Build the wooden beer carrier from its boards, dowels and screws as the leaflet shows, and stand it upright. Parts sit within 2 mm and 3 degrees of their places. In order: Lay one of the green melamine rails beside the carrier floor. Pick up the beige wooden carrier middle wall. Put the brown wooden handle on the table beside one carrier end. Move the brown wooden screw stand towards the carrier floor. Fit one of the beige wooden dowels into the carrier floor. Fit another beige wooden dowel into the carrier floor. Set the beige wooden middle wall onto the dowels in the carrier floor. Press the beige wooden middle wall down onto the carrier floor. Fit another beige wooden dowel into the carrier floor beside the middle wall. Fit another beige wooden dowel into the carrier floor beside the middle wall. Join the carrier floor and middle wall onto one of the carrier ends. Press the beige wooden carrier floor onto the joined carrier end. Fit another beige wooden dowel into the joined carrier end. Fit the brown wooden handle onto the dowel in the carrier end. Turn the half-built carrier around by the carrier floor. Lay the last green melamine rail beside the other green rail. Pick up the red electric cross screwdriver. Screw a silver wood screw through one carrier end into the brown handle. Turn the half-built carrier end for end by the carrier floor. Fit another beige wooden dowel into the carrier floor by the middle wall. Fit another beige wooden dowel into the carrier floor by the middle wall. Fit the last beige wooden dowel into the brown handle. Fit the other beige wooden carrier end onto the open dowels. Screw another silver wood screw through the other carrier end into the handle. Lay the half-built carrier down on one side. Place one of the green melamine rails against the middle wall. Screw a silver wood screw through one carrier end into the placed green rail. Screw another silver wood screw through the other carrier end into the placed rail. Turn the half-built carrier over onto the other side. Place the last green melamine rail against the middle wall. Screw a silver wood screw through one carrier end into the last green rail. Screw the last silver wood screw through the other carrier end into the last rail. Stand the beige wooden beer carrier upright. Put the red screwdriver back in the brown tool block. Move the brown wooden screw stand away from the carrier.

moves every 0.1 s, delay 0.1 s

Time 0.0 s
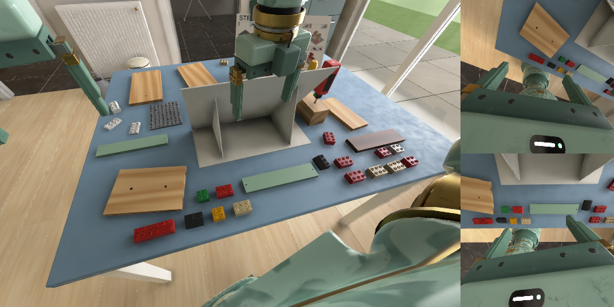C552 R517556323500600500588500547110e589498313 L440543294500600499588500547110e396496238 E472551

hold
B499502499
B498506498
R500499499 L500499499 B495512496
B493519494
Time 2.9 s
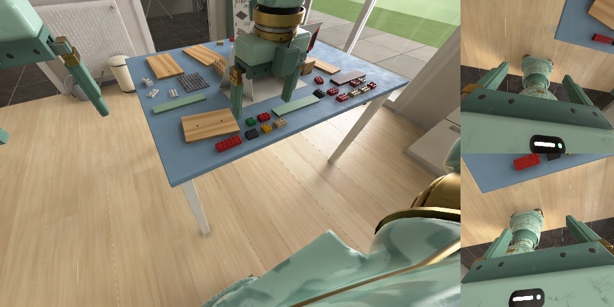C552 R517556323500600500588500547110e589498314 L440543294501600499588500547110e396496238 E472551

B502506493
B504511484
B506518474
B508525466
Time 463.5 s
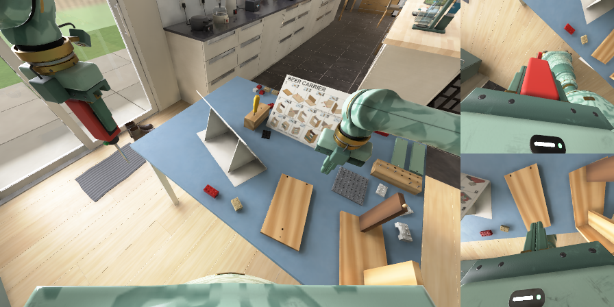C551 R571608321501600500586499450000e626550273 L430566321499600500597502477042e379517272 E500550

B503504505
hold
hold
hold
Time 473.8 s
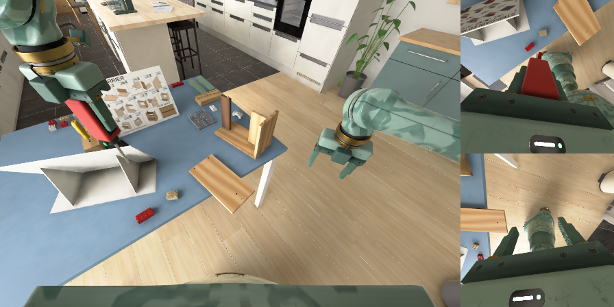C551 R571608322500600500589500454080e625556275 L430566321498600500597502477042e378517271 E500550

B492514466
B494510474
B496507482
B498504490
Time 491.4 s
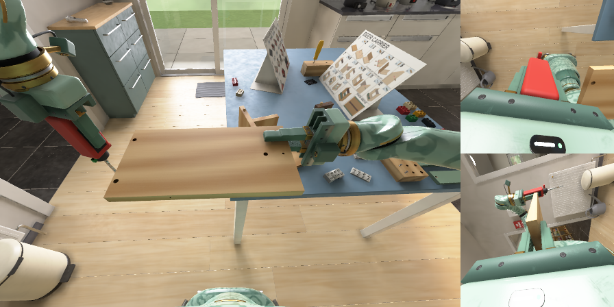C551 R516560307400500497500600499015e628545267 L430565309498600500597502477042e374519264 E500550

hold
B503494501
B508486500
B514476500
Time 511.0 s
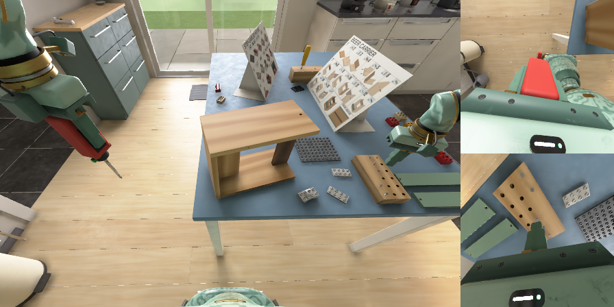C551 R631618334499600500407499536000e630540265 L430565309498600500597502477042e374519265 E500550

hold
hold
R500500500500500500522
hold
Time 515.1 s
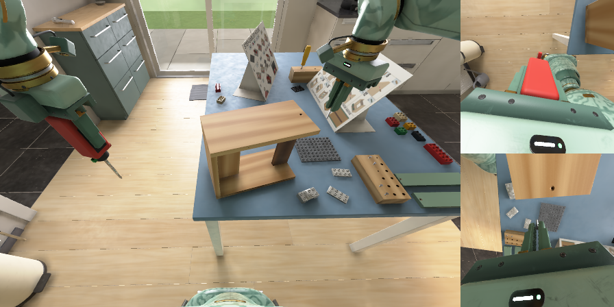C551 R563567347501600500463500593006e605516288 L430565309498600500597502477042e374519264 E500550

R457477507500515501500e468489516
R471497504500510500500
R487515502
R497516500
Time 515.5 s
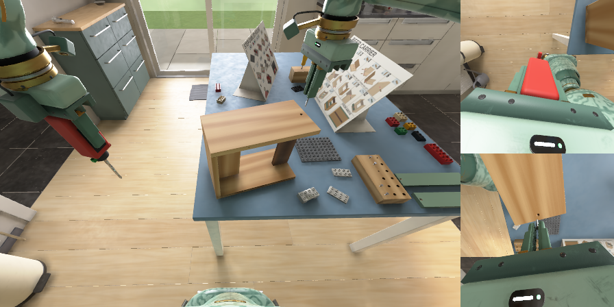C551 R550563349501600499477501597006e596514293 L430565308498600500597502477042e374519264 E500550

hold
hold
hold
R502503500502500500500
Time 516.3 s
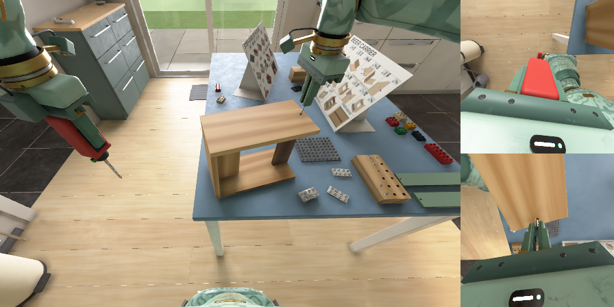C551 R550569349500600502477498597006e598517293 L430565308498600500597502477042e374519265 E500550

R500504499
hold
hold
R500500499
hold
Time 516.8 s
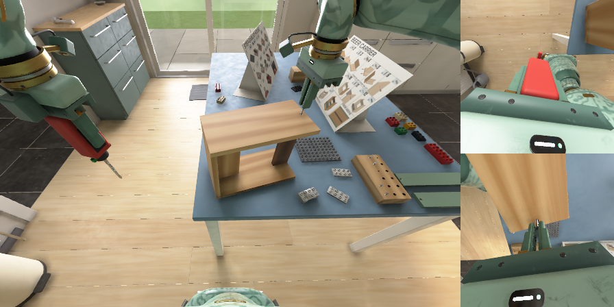C551 R550570349500600502477498597006e598518293 L430565308498600500597502477042e374519264 E500550

hold
R501502499
R500505499
R500506500
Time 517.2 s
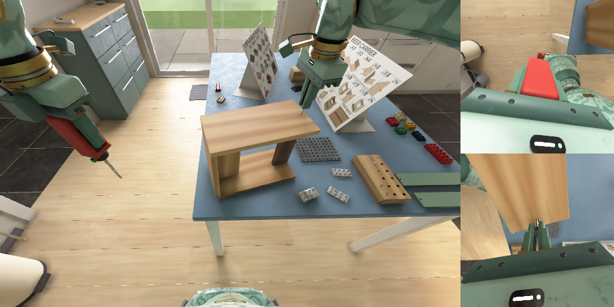C551 R551571349500600502477498597006e598519293 L430565309498600500597502477042e374519264 E500550

R500505500
R500503499
hold
hold
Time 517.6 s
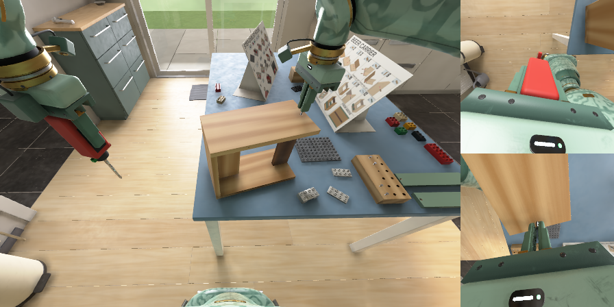C551 R550573349500600502477498597006e599520294 L430565308498600500597502477042e374519264 E500550

R500500499500500500516
hold
hold
hold
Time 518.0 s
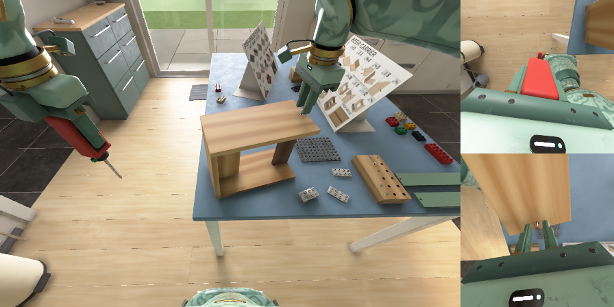C551 R550573349500600502477498597022e599520294 L430565308498600500597502477042e374519264 E500550

R501493499
R501481499
R504476491
R511479477
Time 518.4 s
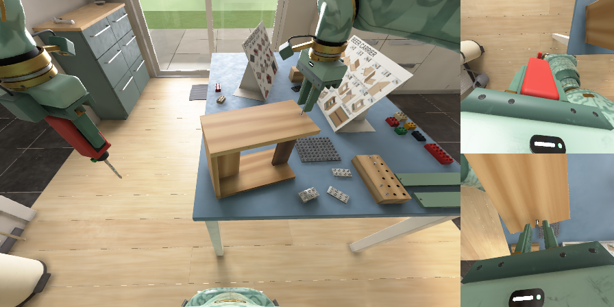C551 R551569349500600502477498597022e599517292 L430565308498600500597502477042e374519264 E500550

R518487464499501500500
R522495457
R522502454
R522504453
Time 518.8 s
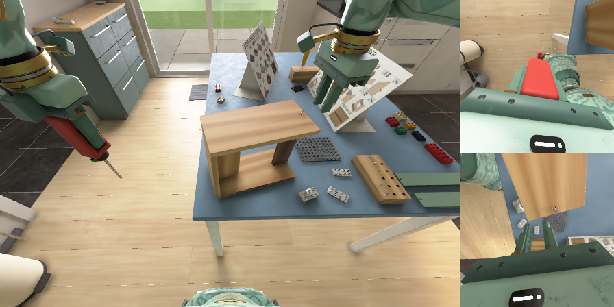C551 R557564336500600502477498597022e609516285 L430565309498600500597502477042e374519264 E500550

R522504453498500500500
R522503454
R520503460
R515503468
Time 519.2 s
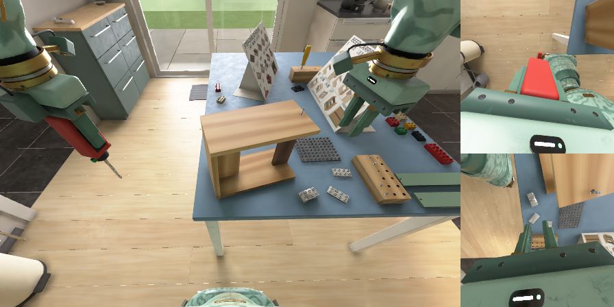C551 R567566315500600501478499597022e625520268 L430565309498600500597502477042e374519264 E500550

R509502479498500500500
R504501490
hold
hold
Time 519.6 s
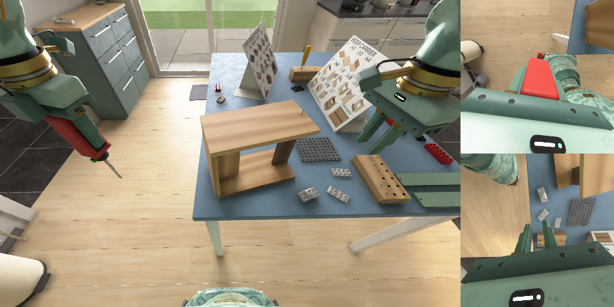C551 R571567308500600500478500597022e628521264 L430565309498600500597502477042e374519265 E500550

hold
R501498499 L500497499
R501493499e500497499 L500492499e500493499
R500486499e500493499 L500485499e501486498
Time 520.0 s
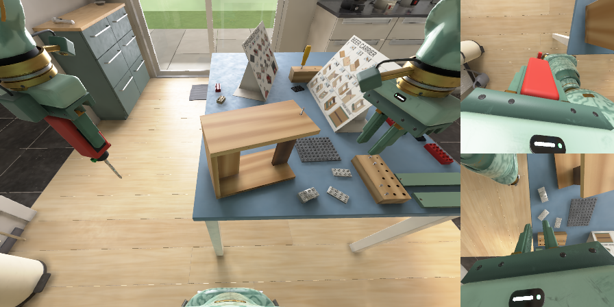C551 R571567308500600500477500597022e628521264 L430565309498600500597502477042e374518264 E500550

R500480498501500500500e499488498 L500479498501500500500e502479496
R500476498e499487499 L500475498e502478496
R500474499e498483499 L500473499e503476497
R500476500e498480498 L500474499e503475497
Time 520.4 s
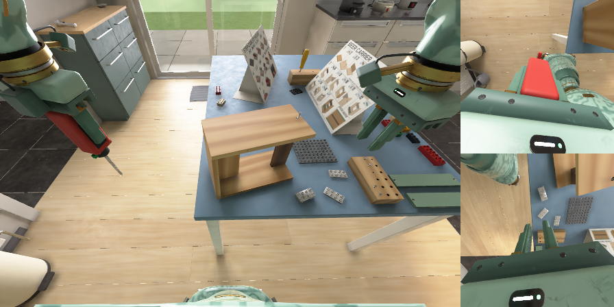C551 R571565310500600501477499597022e627523267 L430563311498600501597502477042e375518266 E500550

R500478499e498481498 L500477499e503477498
R500478499e498482498 L501478500e502477498
R500477500e498480498 L501476500e502476497
R501479500e498481498 L500477499e502477497
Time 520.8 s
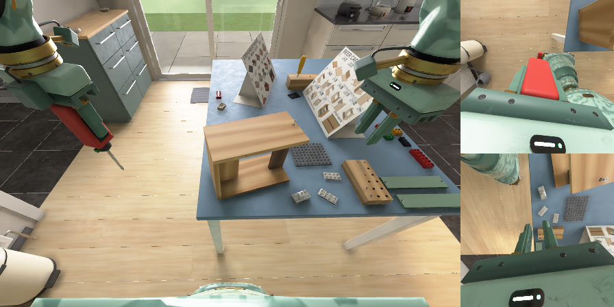C551 R571565314500600500477500597022e627525270 L430563314498600501597502477042e376518268 E500550

R500480499e499482498 L500478499e502478497
R500481499e499483498 L500480500e502480498
R500482500e499484499 L500482500e502482499
R500481500e499483499 L500480500e502480498
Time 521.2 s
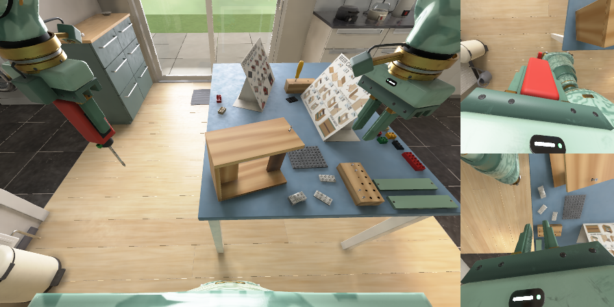C551 R571565316500600500477500597022e626525271 L430563317498600501597502477042e377517270 E500550

R500482500e499483499 L500480500e502480498
R500484499e499485499 L500482499e501482499
R500481500e499483499 L500480499e501479499
R500480500e499482499 L500480500e502477499
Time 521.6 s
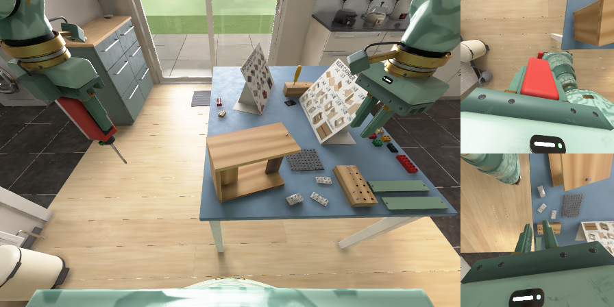C551 R571565319500600500477500597022e625526273 L430563319498600501597502477042e377517271 E500550

R501484499e499484499 L500484500e501480499
R500491499 L500490500e501488500
R500497500
hold
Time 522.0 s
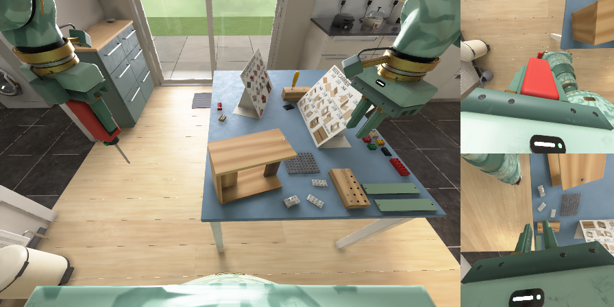C551 R571568321500600500477500597022e625529275 L430566322498600501597502477042e378518273 E500550

hold
hold
L500498498499500500500
L500498499 B501498497
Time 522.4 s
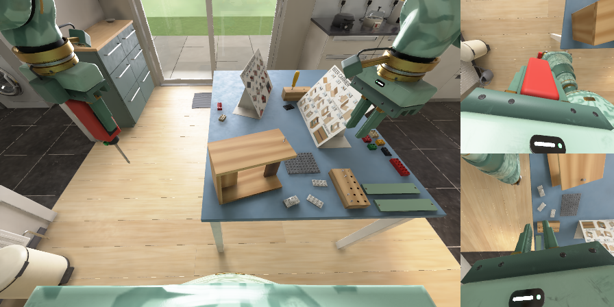C551 R571568321500600500477500597022e625529275 L430566321498600501597502477042e378518273 E500550

L501498500500500500500 B502491486
L502498500 B504481470
B506471454
B507464442
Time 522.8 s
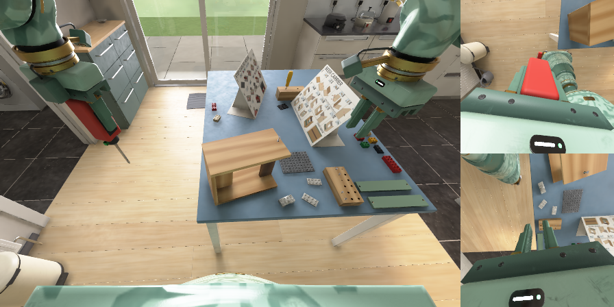C551 R571567321501600501477500597022e627529275 L430566321499600500597501477042e379518273 E500550

B507459434
B507458433
B507461438
B506467448
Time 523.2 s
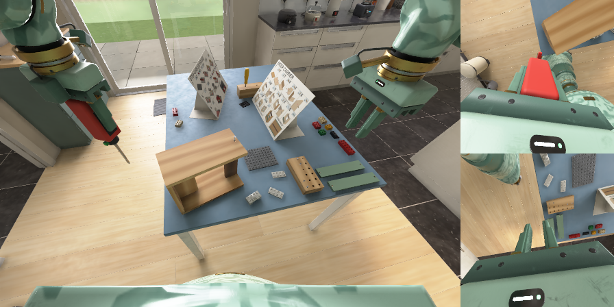C551 R571568321500600500477500597022e625529274 L430566321498600500597502477042e377518272 E500550

B505476462
B503488480
hold
hold
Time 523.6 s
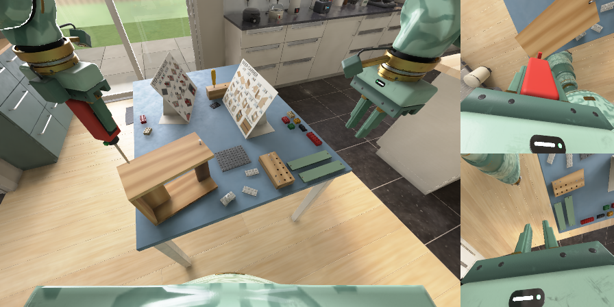C551 R570568321500600500477499597022e623529274 L429565321498600500597502477042e376518272 E500550

hold
hold
hold
hold
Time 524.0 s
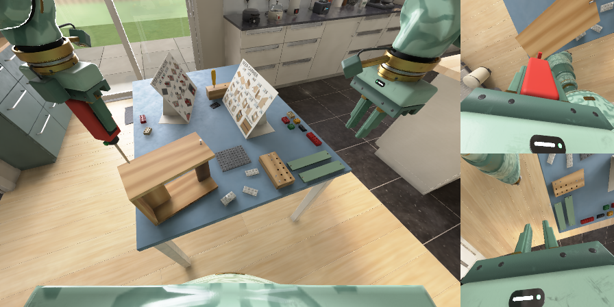C551 R571568321500600500477500597022e625529275 L430566321498600500597502477042e377518273 E500550

hold
hold
hold
hold
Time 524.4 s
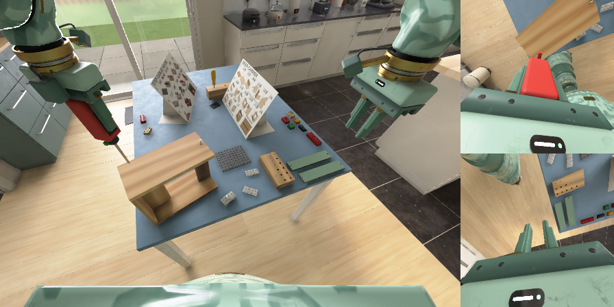C551 R571568321500600500477500597022e625529275 L430566321498600500597502477042e378518273 E500550

L510499507500505500500
L519499516500510500500
L529499524500514500500
L535499529500516500500
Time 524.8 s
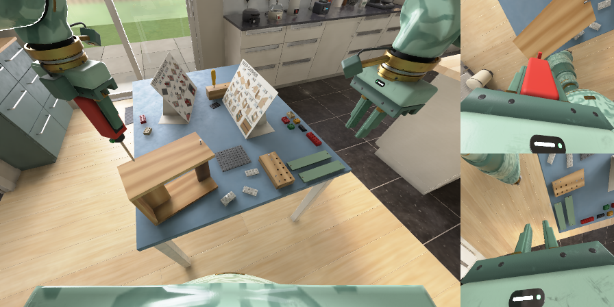C551 R571568321500600501477500597022e625529275 L435566326498600500595501468042e384517280 E500550

L538500531501518500500
L538500532501519499500
L537499532501519499500
L538499532501519499500
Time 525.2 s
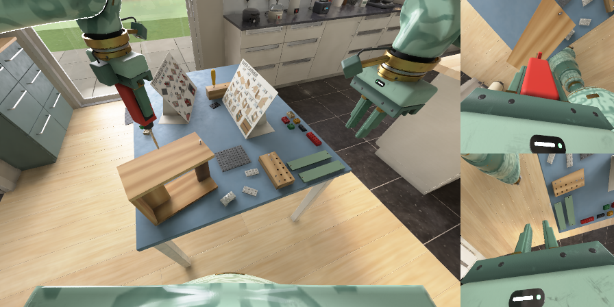C551 R571568321500600501477500597022e625529275 L448566337499600500585501447042e394517290 E500550

L538500532501519500500
L538501531501519500500
L536506529501518500500
L531512526501515499500
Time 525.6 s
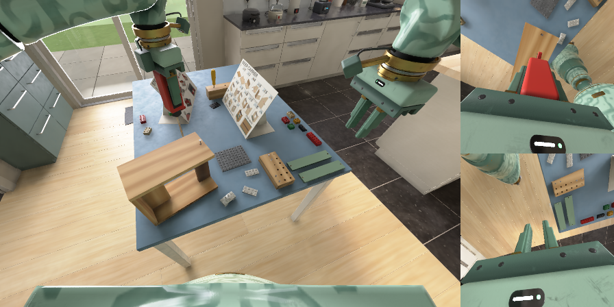C551 R571568321500600501477500597022e625529275 L466567352500600500565500424042e417521303 E500550

L519519516501509499500
L507522506501504500500
L500515500
hold
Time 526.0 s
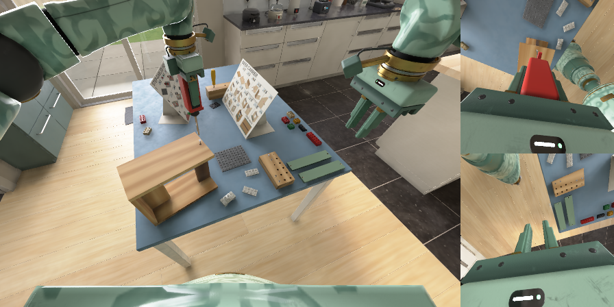C551 R571568321500600500477500597022e625529275 L473576358500600500556500417042e423527306 E500550

hold
hold
L502504499
L502509499
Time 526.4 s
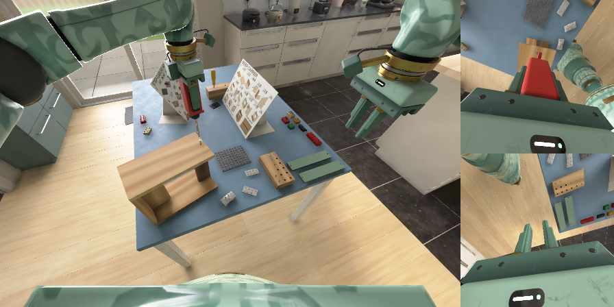C551 R571568321500600500477500597022e625529275 L473576358500600500556500417042e423527306 E500550

L501509499
L500504499
L500502499
L500503499
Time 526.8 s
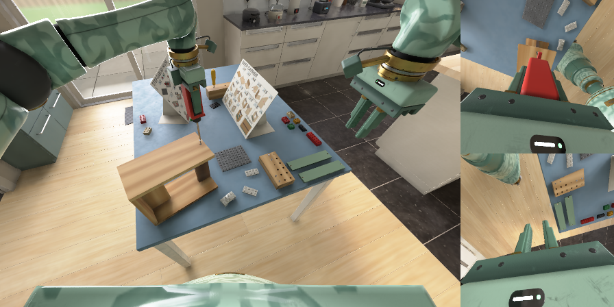C551 R571568321500600500477500597022e625529275 L473580358500600500556500417042e423529306 E500550

L500504499
L500505500
hold
L499504501
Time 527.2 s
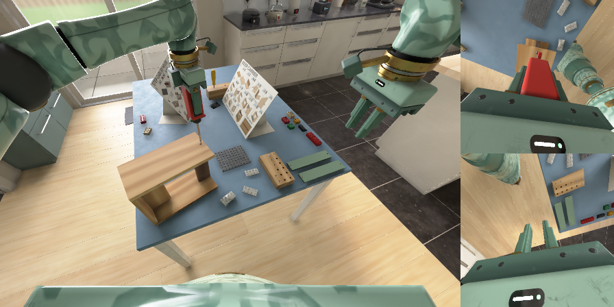C551 R571568321500600501477499597022e625529275 L474580358500600500556500417042e423530307 E500550

hold
hold
L500505499
hold
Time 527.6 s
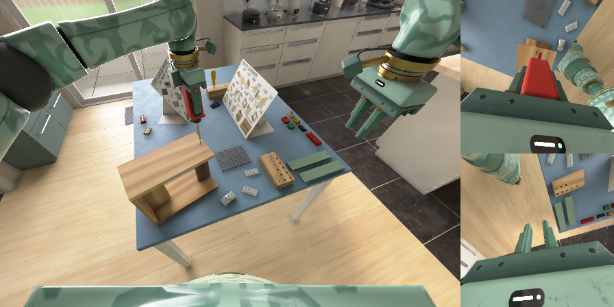C551 R571568321500600501477499597022e625529275 L473581359500600501556501417042e423530307 E500550

L500505500
hold
L501506500
hold
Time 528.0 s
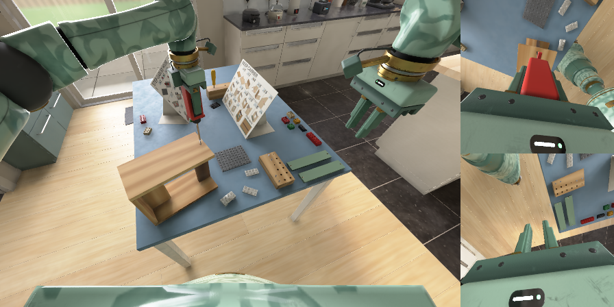C551 R571568321500600501477499597022e625529275 L473581358499600500556501417042e423530307 E500550

hold
hold
hold
hold
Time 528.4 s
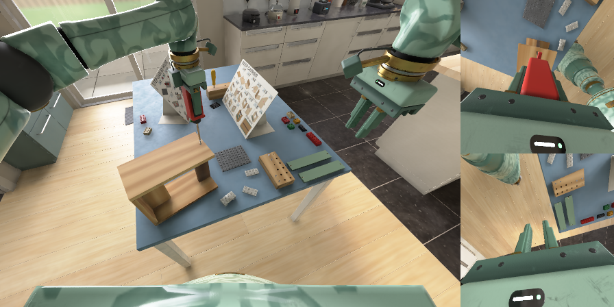C551 R571568321500600501477499597022e625529275 L473581358499600501556501417042e423530307 E500550

L501506500
hold
L500506500
L500506500
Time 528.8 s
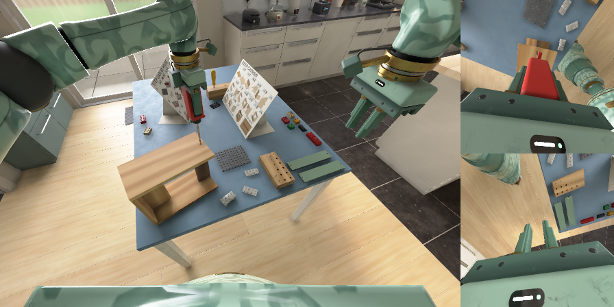C551 R571568321500600501477499597022e625529275 L473581359499600501556501417042e423530307 E500550

L500507500
L501507500
hold
hold
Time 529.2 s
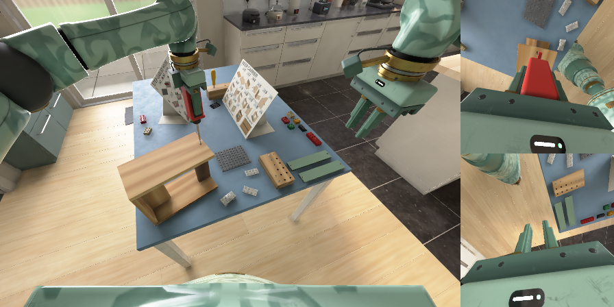C551 R571568321500600501477499597022e625529275 L473581359499600501556501417042e423530307 E500550

hold
L501508500
L501509500
hold
